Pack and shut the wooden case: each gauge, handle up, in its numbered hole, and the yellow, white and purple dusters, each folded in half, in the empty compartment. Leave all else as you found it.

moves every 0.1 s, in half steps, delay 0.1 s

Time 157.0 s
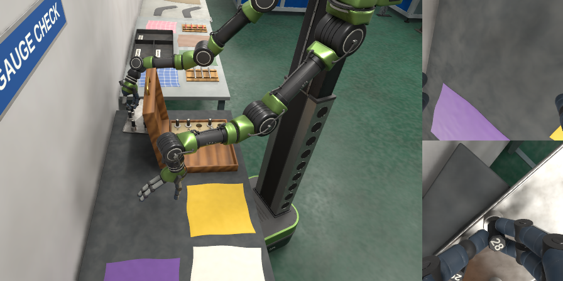C541 R407737583498600497562503579005t500489644i512511646m488512646e503659594 L468719420457588478578548539126t500575645i512426647m488426647e556656464

R506424500
R513406502
R535408509
R560424517
R587450520500498500500
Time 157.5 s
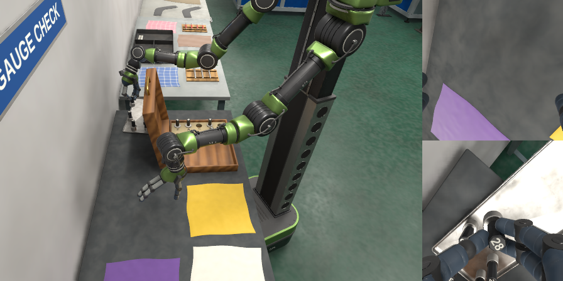C541 R412721584498600497562503579005t500489644i512511646m488512646e511665594 L468719420457588479579548539126t500575645i512426647m488426647e556656464

R605470520500496500500
R616484517500494497500
R619492515500492497500
R621496514502490499500
R621498511502490499500
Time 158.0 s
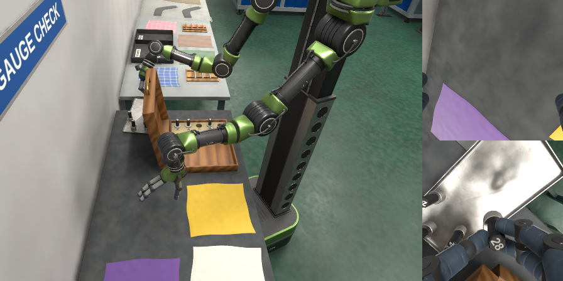C541 R435717588498600498558503581005t500489644i512511646m488512646e532675595 L468719420457588479578548539126t500575645i512426647m488426647e556656464

R621498511502492499500
R620498509500492497500
R620498504502490496500
R619498494503488497500
R616498481503488497500
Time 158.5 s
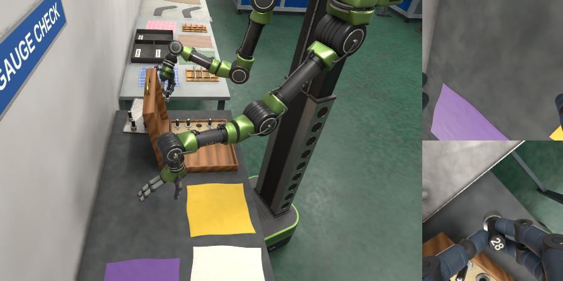C541 R460716590499600499552502585005t500489644i512511646m488512646e554680592 L468719420457588479578548539126t500575645i512426647m488426647e556656464

R610498467502488499500i500486493m500485493
R595498448500488497500
R581500429500488497500
R565500411502488499500
R556500400502488499500
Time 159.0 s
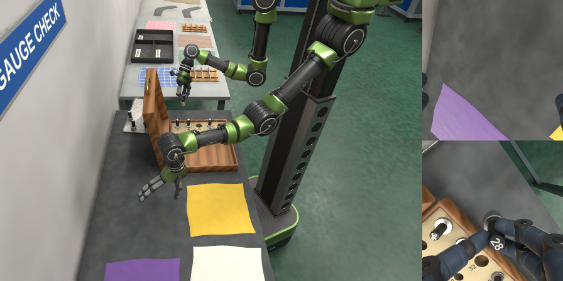C541 R480717578500600500545500589005t500489644i512511646m488512646e572680591 L468719420457588478578548540126t500575645i512426647m488426647e555656464

R552498396502488499500
R555498399500490497500
R569498415499490498500
R585498436499490498500
R600498460500492500500
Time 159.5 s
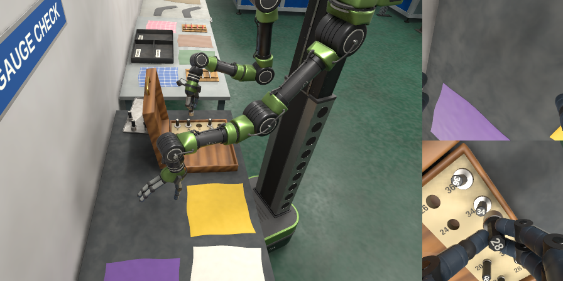C541 R493717558501600502537498593005t500489644i512511646m488512646e581679596 L468719420457588479578548540126t500575645i512426647m488426647e555656464

R612500476500492500500
R616502486500492500500
R617504493499492498500
R607514507
R596528522499496498500
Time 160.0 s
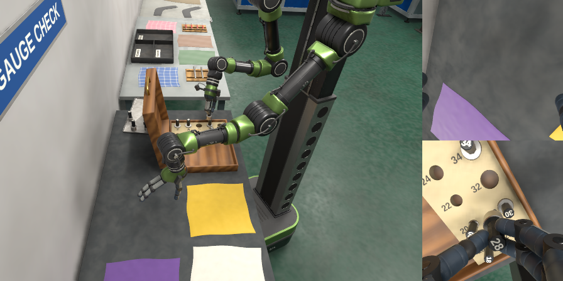C541 R517717555501600502532498595005t500489644i512511646m488512646e599672609 L468719420457588479578548540126t500575645i512426647m488426647e555656464

R576544532
R556554533
R532552528
R517546517
R508528509
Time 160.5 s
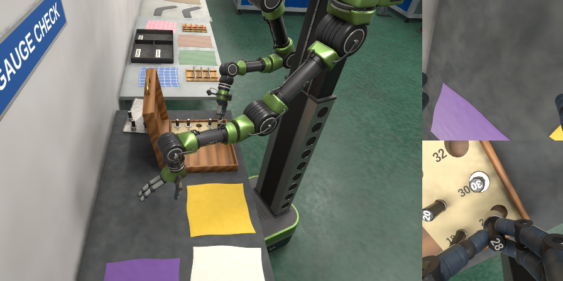C541 R528728561501600502531498595005t500489644i512511646m488511646e611665614 L468719420457588479578548540126t500575645i512426647m488426647e555656464

hold
hold
hold
Rt500514494
hold
hold
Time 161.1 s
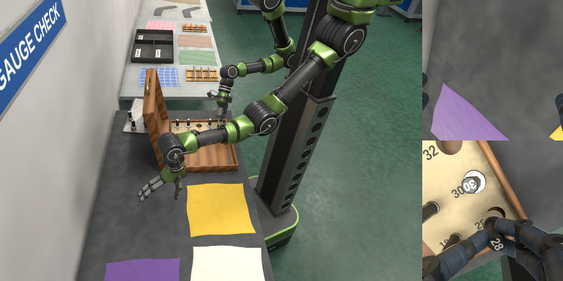C541 R528730561501600502531498595005t500489644i512511646m488511646e611664614 L468719420457588479578548540126t500575645i512426647m488426647e555656464

hold
R498500501
hold
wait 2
R503502503502500499500
R503506503
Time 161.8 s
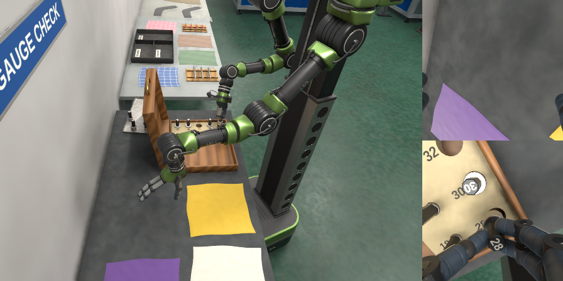C541 R528730561501600502531498595005t500489644i512511646m488511646e611665613 L468719420457588479578548540126t500575645i512426647m488426647e555656464

R503508503503500497500
R503508503504500499500
hold
R503502503
hold
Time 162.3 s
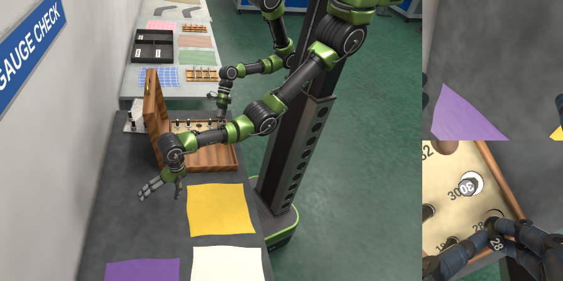C541 R528731562502600504531496595005t500489644i512511646m488511646e610665614 L468719420457588479578548540126t500575645i512426647m488426647e555656464

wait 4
R503498500
hold
R503500500
R503502500
R501504502
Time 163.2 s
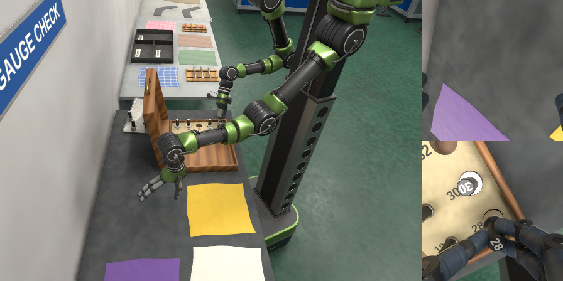C541 R528732562502600504531495595005t500489644i512511646m488511646e610665614 L468719420457588479578548540126t500575645i512426647m488426647e555656464

R501506502
R501506502
R503508500
R503508500
R501508502
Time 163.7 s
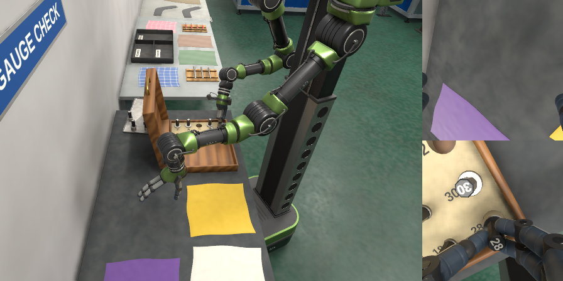C541 R529734562502600504531495595005t500489644i512511646m488511646e610665614 L468719420457588479578548540126t500575645i512426647m488426647e555656464

R501506502
R501506502
R501508502
R501508502
R501508502
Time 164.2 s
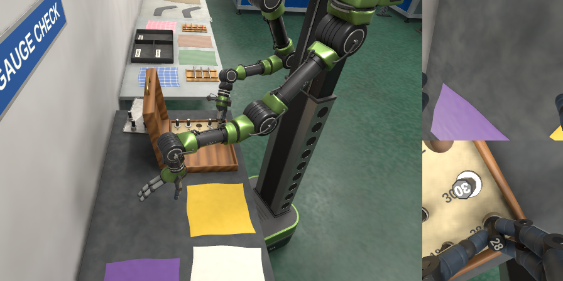C541 R528735562502600504531495595005t500489644i512511646m488511646e610665613 L468719420457588479578548540126t500575645i512426647m488426647e555656464

R503506500
R503506500
R503504500
hold
hold
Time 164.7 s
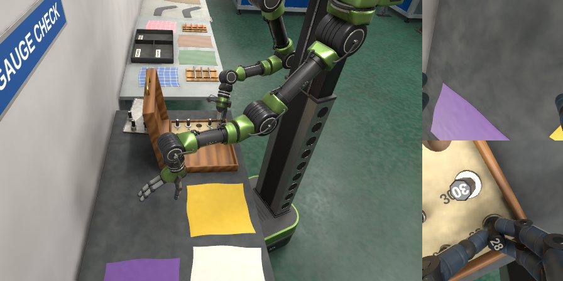C541 R529737562502600504531495595005t500489644i512511646m488511646e610665614 L468719420457588479578548540126t500575645i512426647m488426647e555656464

hold
R501500502t500507497i500493497m500492497
Rt500499500i500499500m500499500
Rt500498500i500501500m500501500
Rt500498500i500503500m500503500
Rt500497500i500504500m500504500
Rt500492500i500509500m500509500
Rt500489501i500510500m500511500
Rm500508500
